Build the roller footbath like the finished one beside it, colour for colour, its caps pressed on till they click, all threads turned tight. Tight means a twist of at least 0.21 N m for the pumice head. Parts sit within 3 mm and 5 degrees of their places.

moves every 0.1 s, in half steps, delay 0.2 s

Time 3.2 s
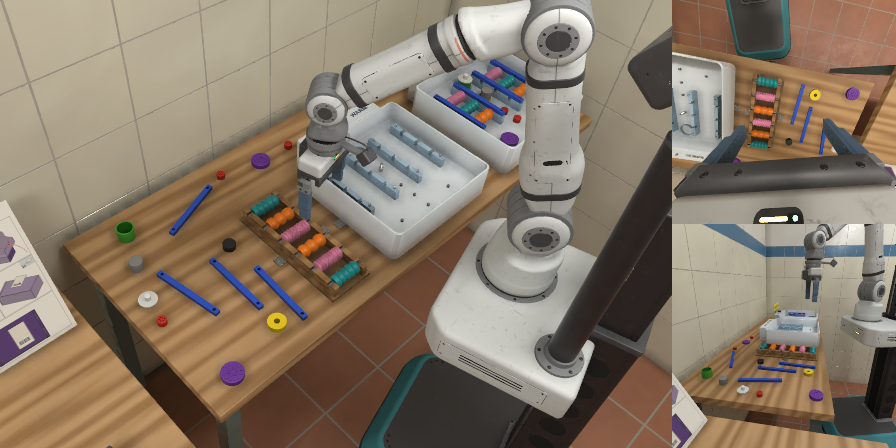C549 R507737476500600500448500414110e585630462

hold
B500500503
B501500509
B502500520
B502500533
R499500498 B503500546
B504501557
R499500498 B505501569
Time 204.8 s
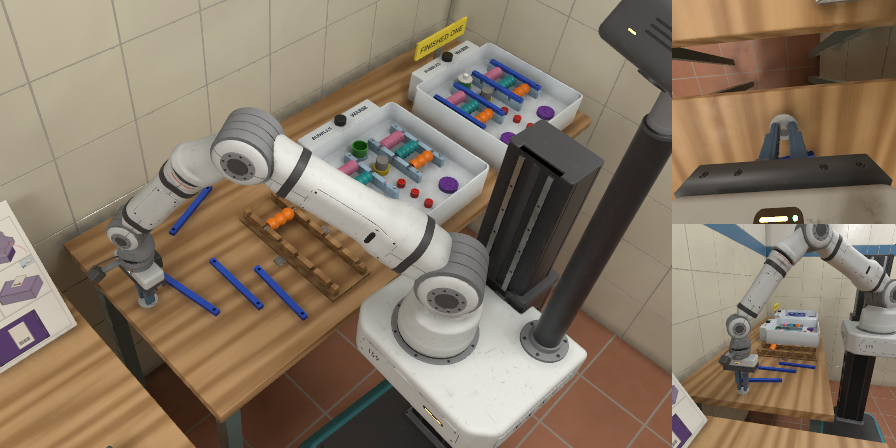C549 R417810466500600500431500573012e476682448

R519438519
R535426534
R553430551
R565442561
R571456569
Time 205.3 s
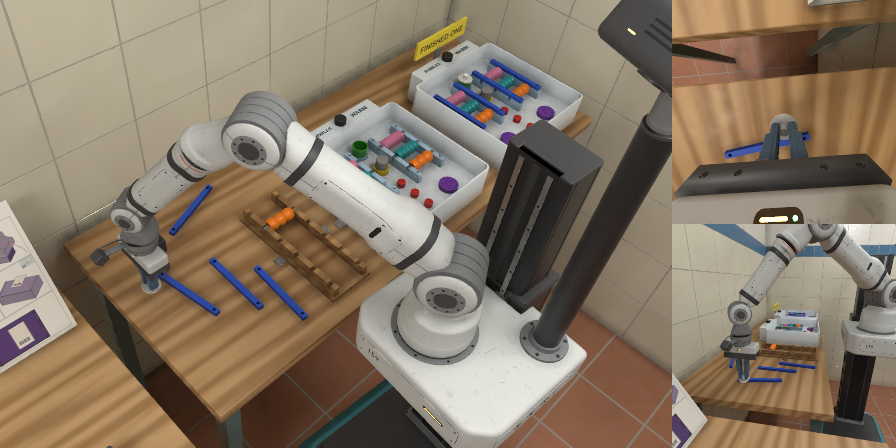C549 R421798469499600500431499573012e482672449

R575464572
R579472574
R579478574
R579482574
R577486575
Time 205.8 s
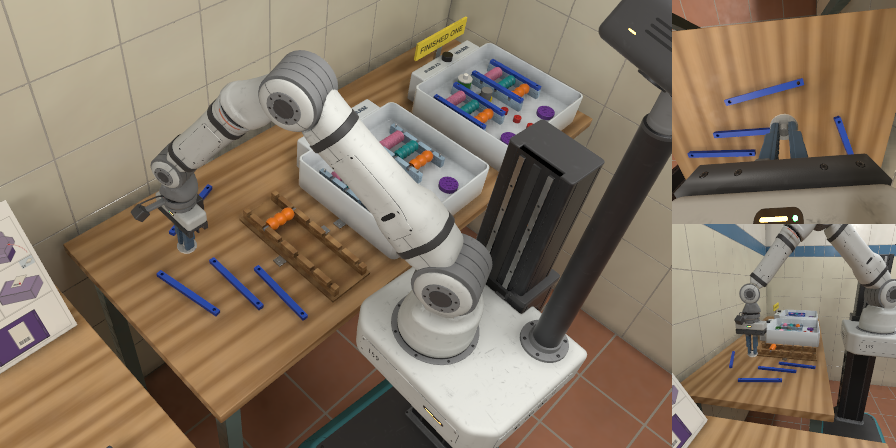C549 R440787487499600500431500573012e496660458

R580488576
R580490576
R580492576
R580494576
R580494576
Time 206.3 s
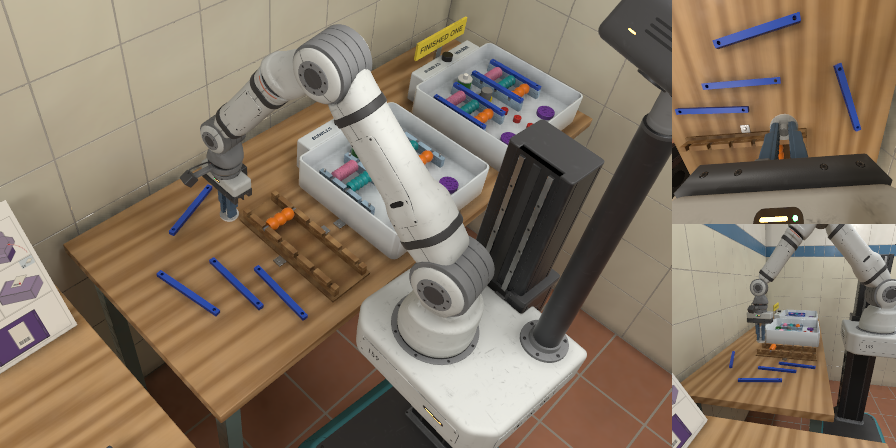C549 R461783507500600500431500573012e508655467

R580496576
R580498576
R580498576
R580498576
R580500576
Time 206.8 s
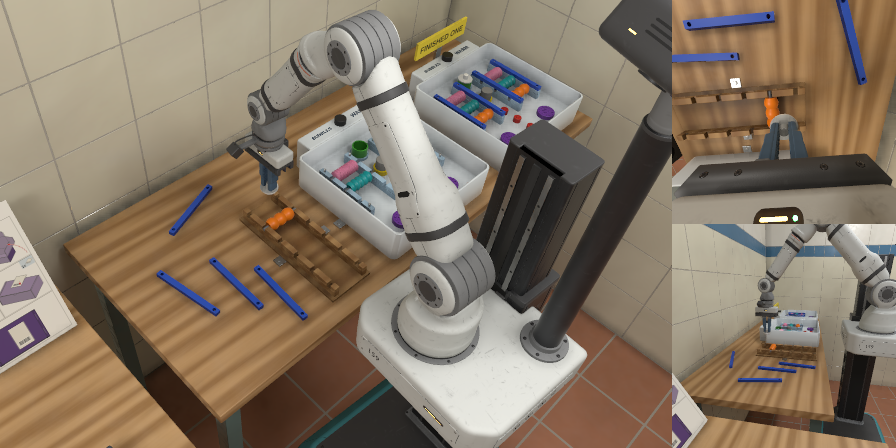C549 R482782527500600500431500573012e520654478

R580500576
R580500576
R579500574
R579500574500500500500
R580500576
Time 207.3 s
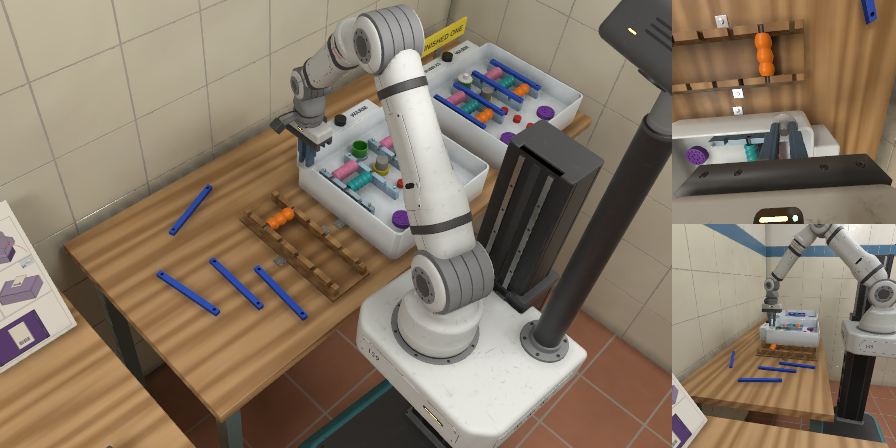C549 R504782548500600500431500573012e531657488

R580500576
R580506576
R576512573
R567524565
R555536550
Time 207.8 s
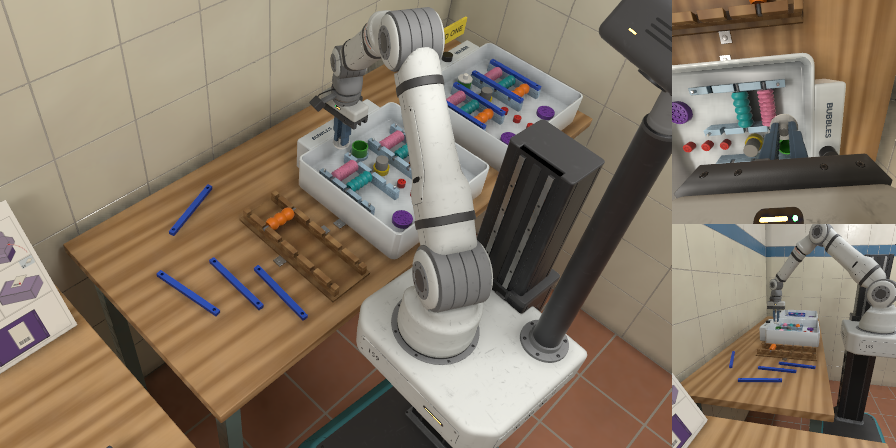C549 R525782567500600500431500573012e542664498

R531536529
R511530512
R501520502
R499512498
hold
